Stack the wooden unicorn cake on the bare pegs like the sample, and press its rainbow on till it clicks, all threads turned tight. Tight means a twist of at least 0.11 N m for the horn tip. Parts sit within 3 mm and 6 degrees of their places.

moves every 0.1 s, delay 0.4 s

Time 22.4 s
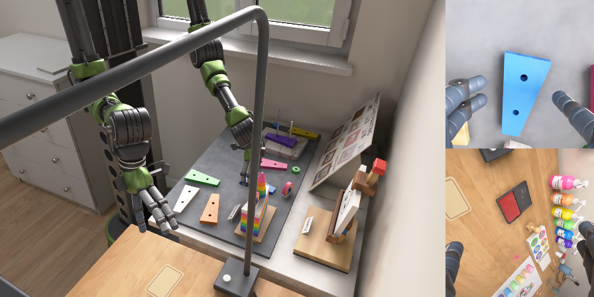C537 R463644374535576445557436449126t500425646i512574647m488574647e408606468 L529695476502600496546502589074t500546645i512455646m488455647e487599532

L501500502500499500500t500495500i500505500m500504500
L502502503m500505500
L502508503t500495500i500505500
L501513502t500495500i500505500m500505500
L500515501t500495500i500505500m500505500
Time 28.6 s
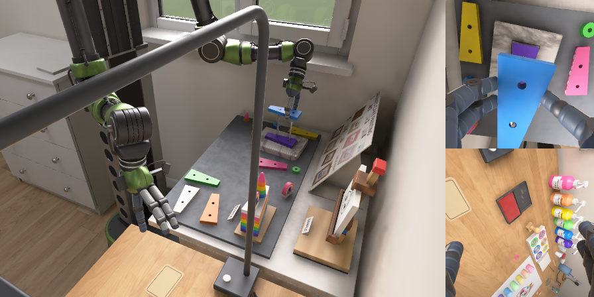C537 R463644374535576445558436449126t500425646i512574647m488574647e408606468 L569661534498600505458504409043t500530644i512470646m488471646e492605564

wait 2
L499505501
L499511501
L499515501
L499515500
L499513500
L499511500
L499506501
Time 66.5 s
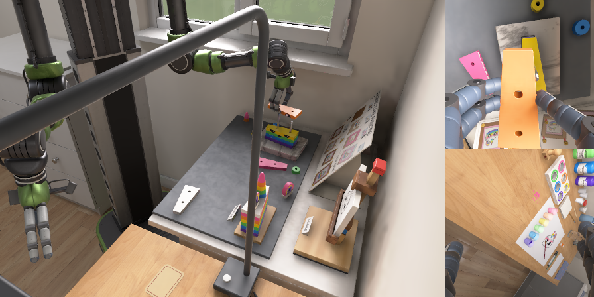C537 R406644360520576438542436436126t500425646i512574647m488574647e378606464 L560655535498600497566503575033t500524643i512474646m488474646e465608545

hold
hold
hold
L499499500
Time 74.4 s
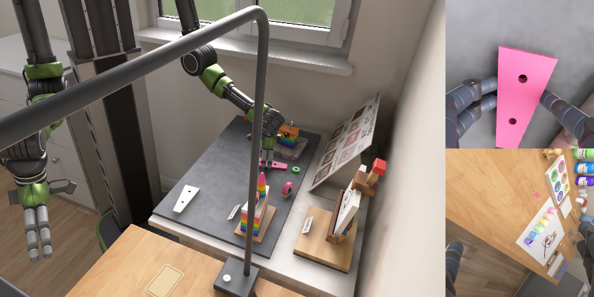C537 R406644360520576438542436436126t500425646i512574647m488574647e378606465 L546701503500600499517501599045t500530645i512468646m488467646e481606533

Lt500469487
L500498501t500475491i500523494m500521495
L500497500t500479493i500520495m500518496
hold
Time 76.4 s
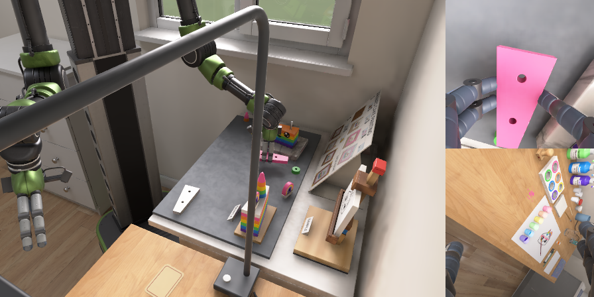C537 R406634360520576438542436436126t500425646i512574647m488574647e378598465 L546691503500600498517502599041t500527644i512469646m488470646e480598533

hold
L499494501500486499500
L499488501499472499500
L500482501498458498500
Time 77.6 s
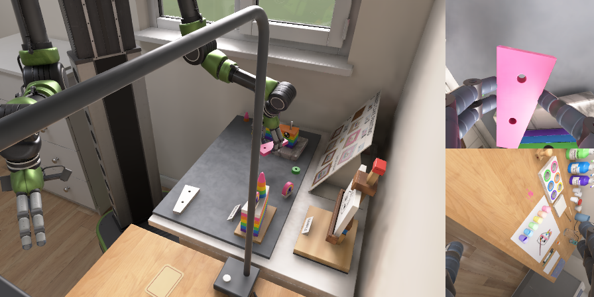C537 R406634360520576438542436436126t500425646i512574647m488574647e378596464 L546680504512599493435513575041t500527644i512469646m488470646e480596535

L513473520490444505500
L517472524492444509500
L520472529493444511500
L524469534495445513500
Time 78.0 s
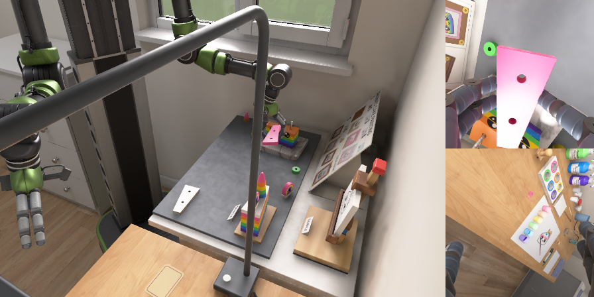C537 R406634360520576438542436436126t500425646i512574647m488574647e378596464 L549670509527596490405528513041t500527644i512469646m488470646e472598542

L526466539496447514500
L528468542498457512500
L527476542499468509500
L519496531500481507500
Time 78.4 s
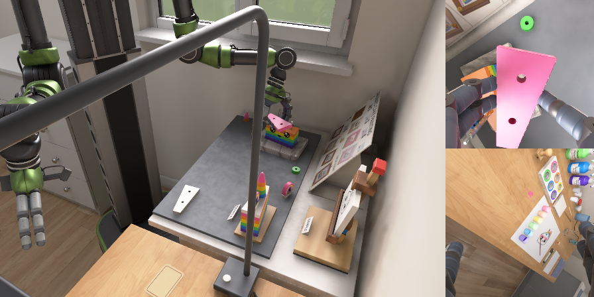C537 R406634360520576438542436436126t500425646i512574647m488574647e378596464 L555660518520598498418516445041t500527644i512469646m488470646e473598543

L511514518500490506500
L504517507
L501509502
hold
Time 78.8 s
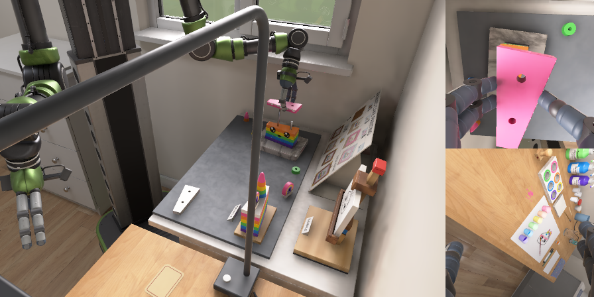C537 R406634360520576438542436436126t500425646i512574647m488574647e378596464 L565650532506600502455504411041t500527644i512469646m488470646e483596545

hold
hold
hold
hold
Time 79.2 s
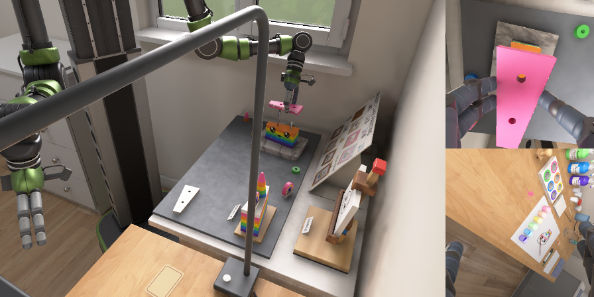C537 R406634360520576438542436436126t500425646i512574647m488574647e378596464 L567655535501600502459502409041t500527644i512469646m488470646e488595547

L498499501
Lt500479494i500521494m500519495
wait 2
L499501499502501500500
L499503498503502500500t500480494i500519495m500517495
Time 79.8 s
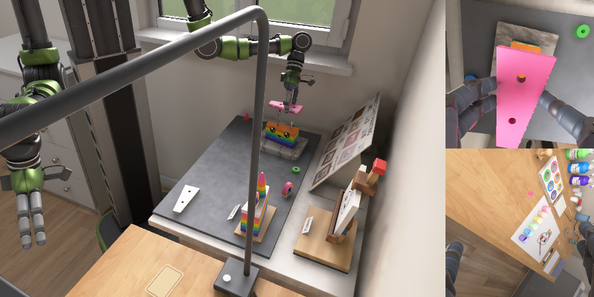C537 R406634360520576438542436436126t500425646i512574647m488574647e378596464 L567655535501600502459502409041t500527644i512469646m488470646e487595546

L499506498
L499508500
L499509501
L499509501
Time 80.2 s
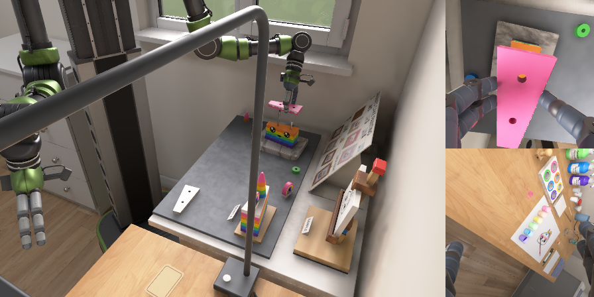C537 R406634360520576438542436436126t500425646i512574647m488574647e378596464 L567655535501600503459503409041t500528644i512470646m488470646e487595546

L499507500500500500500
L498506500
L499503500
hold
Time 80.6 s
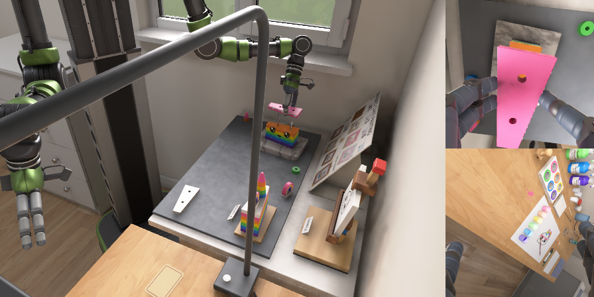C537 R406634360520576438542436436126t500425646i512574647m488574647e378596464 L567658535501600505458505410041t500528644i512470646m488470646e488595546

hold
L499499501
hold
L499500501
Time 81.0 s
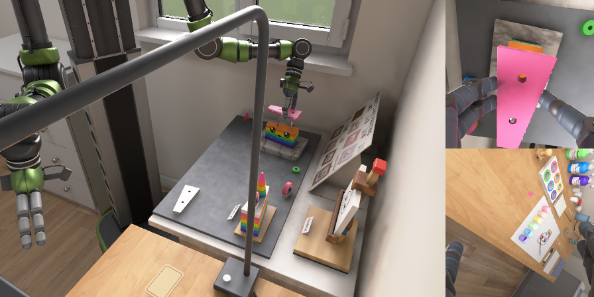C537 R406634360520576438542436436126t500425646i512574647m488574647e378596464 L567661534501600505458505410041t500528644i512470646m488470646e488595546

L499506501
L499511500
L499515500
L499515500
L499513501
L499510501
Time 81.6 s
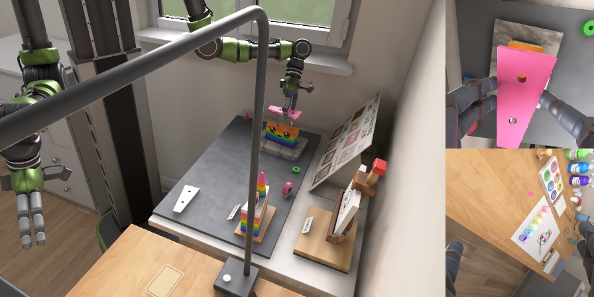C537 R406634360520576438542436436126t500425646i512574647m488574647e378596464 L567661535501600505458505410041t500528644i512470646m488470646e488595546

L499506501
hold
hold
hold
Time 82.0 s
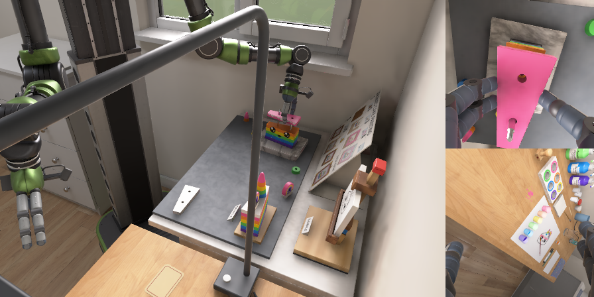C537 R406634360520576438542436436126t500425646i512574647m488574647e378596464 L567667534501600505457505410041t500528644i512470646m488470646e489595546

L499506500
L499513500
L499518500
L499517501
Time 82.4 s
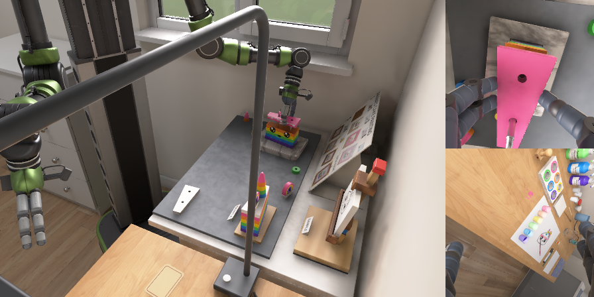C537 R406634360520576438542436436126t500425646i512574647m488574647e378596464 L567669535501600505458505410041t500528644i512470646m488470646e489595546

L499513501
L499508501
L499504500
hold
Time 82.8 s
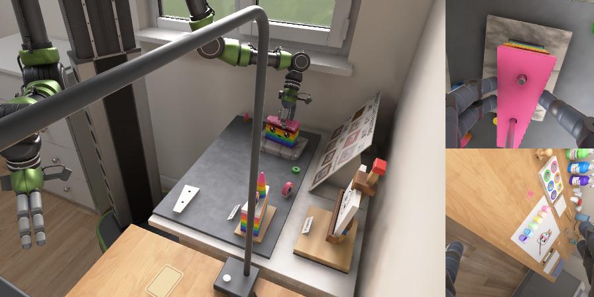C537 R406634360520576438542436436126t500425646i512574647m488574647e378596464 L567674534501600505458505410041t500528644i512470646m488470646e490594546

hold
hold
hold
Lt500490498i500510498m500509498
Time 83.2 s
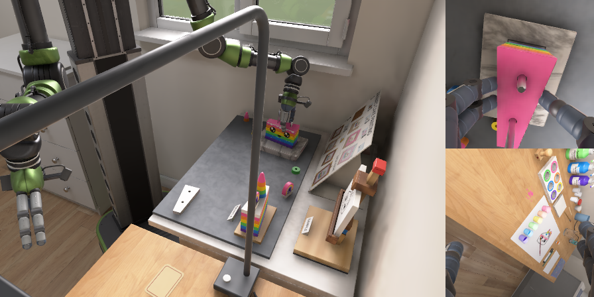C537 R406634360520576438542436436126t500425646i512574647m488574647e378596464 L567677535501600505458505410041t500528644i512470646m488470646e491594546

L499501501t500501500i500501500m500501500
Lt500502500i500499500m500499500
L499500500t500503500i500497500m500497500
L499498500t500503500i500496500m500496500
L499495500500501500500t500509500i500492500m500492500
L498480500500507498500t500510501i500492500m500492500
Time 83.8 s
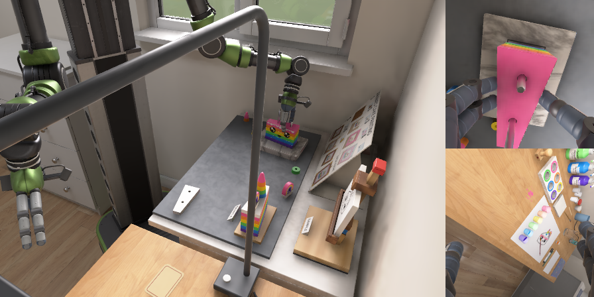C537 R406634360520576438542436436126t500425646i512574647m488574647e378596464 L567677535501600505458505410042t500529645i512469647m488469646e492594546

L496465496500515496500i500494500
L487453485500526490500
L476453471501535486500t500502500
L464469455501540485500
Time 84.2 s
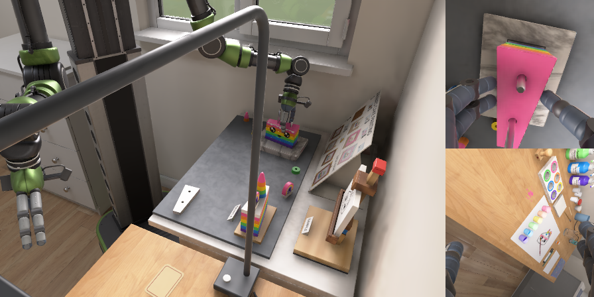C537 R406634360520576438542436436126t500425646i512574647m488574647e378596464 L567677534501600505457505410051t500533645i512465647m488465646e491594546

L458489444501540487500
L455505439500539492500
L455512439500537496500
L454515440501534500500
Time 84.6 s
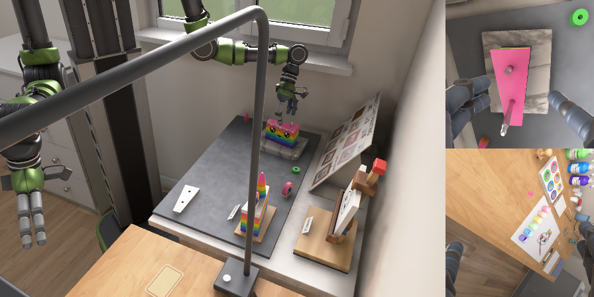C537 R406634360519576438542436436126t500425646i512574647m488574647e378596464 L564662530513599503435511425065t500541646i512459647m488460646e482596545

L453517442502531503500
L450518444503529505500
L448519446503527506500
L445520450504525507500
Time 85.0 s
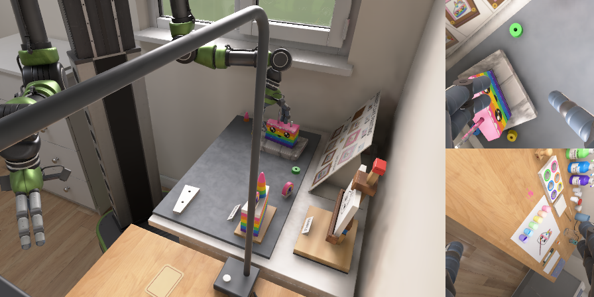C537 R406634360520576438542436436126t500425646i512574647m488574647e378596464 L548661508525597494409521465065t500542645i512459647m488459646e469598544

L442521453505522508500
L440522456507520509500
L438522459508518509500
L436523463507515507500
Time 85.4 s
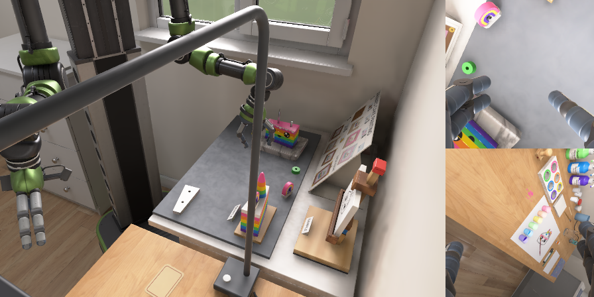C537 R406634360520576438542436436126t500425646i512574647m488574647e378596464 L531668487518598490402518502065t500542645i512459647m488459646e468598542

L434524466504513504500
L433525469502510502500
L434524470500508502500
L438523473500505501500
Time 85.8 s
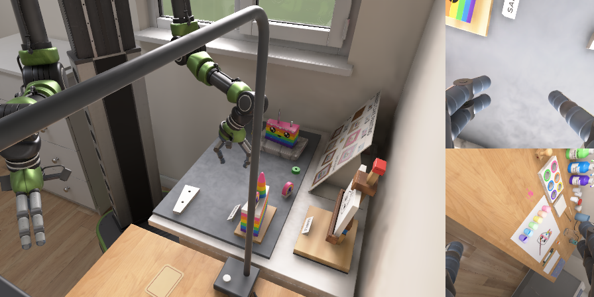C537 R406634360520576438542436436126t500425646i512574647m488574647e378596464 L509676471506600496405507529065t500542645i512459647m488459646e471597535

L445521475499503501500
L458521481
L472520487
L486514494
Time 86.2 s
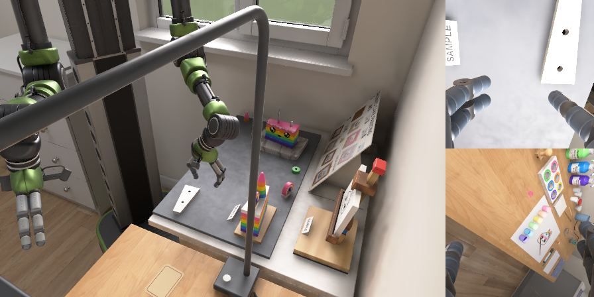C537 R406634360520576438542436436126t500425646i512574647m488574647e378596464 L485685459503600500410503543065t500542645i512459647m488459646e471596526

hold
L499501501
hold
R500499502
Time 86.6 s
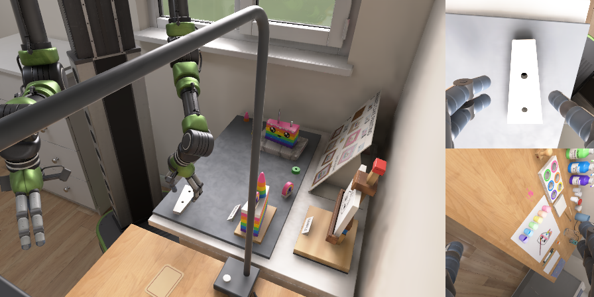C537 R406634360520576438542436435126t500425646i512574647m488574647e378596464 L468693451503600499411503546065t500542645i512459647m488459646e469594518

hold
hold
L501500501
hold
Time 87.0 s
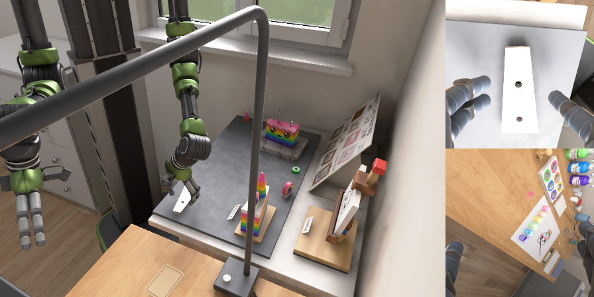C537 R406634360520576438542436436126t500425646i512574647m488574647e378596465 L467695451502600499411502545065t500542645i512459647m488459646e468593516

L501500501
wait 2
L500507501t500492500i500508500m500505500
L501514500t500490500i500510500
L501516500t500495500i500505500m500505500
L501513500t500495500i500505500m500505500
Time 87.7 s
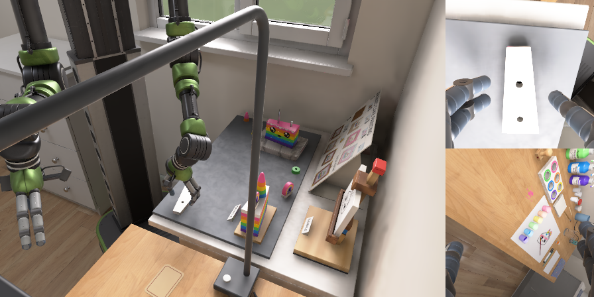C537 R406634360520576438542436436126t500425646i512574647m488574647e378596465 L467695451502600499411502545065t500542645i512459647m488459646e469593516

L500508501m500505500
Lm500505500
Lt500496499i500503499m500502500
Lt500488498i500508499m500507499
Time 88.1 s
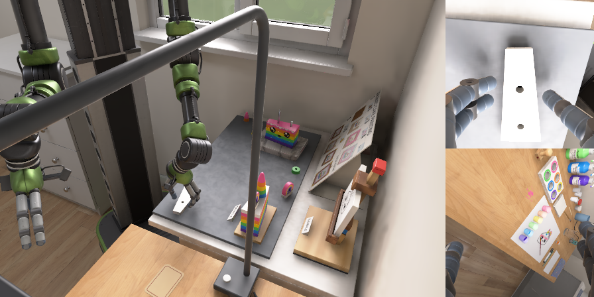C537 R406634360520576438542436436126t500425646i512574647m488574647e378596465 L467699450502600499411502545052t500534645i512467647m488463646e469592512

Lt500482495i500513497m500512497
Lt500480495i500514497m500514497
Lt500474489i500522493m500520494
Lt500470486i500526490m500524492
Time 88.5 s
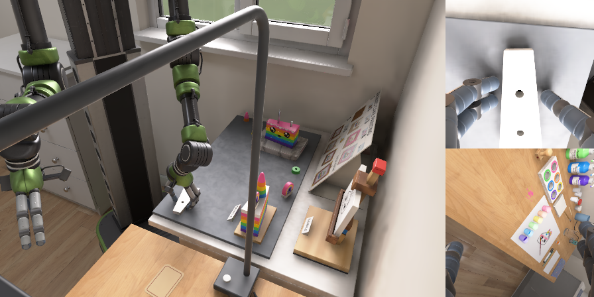C537 R406634360520576438542436436126t500425646i512574647m488574647e378596465 L467701450502600499411502545047t500533645i512469647m488468646e470591510

L500498501t500469486i500528490m500526492
L501495502500502500500
L506485507500507500500
L514475515500514500500m500526491
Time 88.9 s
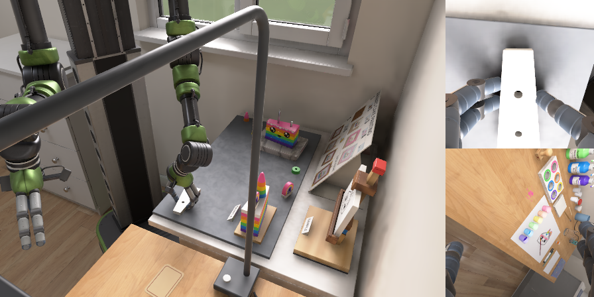C537 R406634360520576438542436436126t500425646i512574647m488574647e378596465 L467701450502600499411502545034t500525644i512474646m488473645e470591510

L528469529500528500500
L542468542498541499500
L552469551495548496500
L555470555493548493500
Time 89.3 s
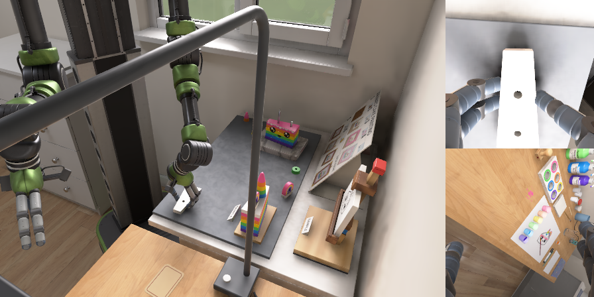C537 R406634360520576438542436436126t500425646i512574647m488574647e378596465 L468699451502600499412502548033t500524643i512474646m488473646e470592512

L555469556494546492500
L555469556497543492500
L555469555503540494500
L556469554508537497500
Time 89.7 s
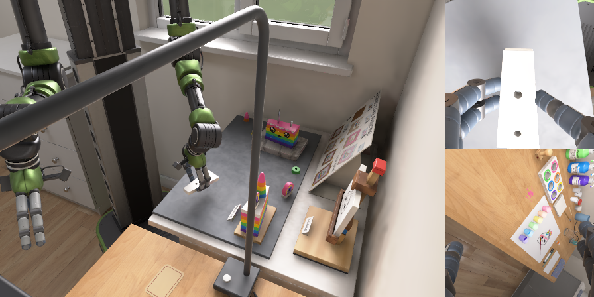C537 R406634360520576438542436436126t500425646i512574647m488574647e378596465 L482688463502600494441506581033t500524643i512474646m488473646e468596528

L557469553511534500500
L557470553510531502500
L556470554507528502500
L556469555504525500500
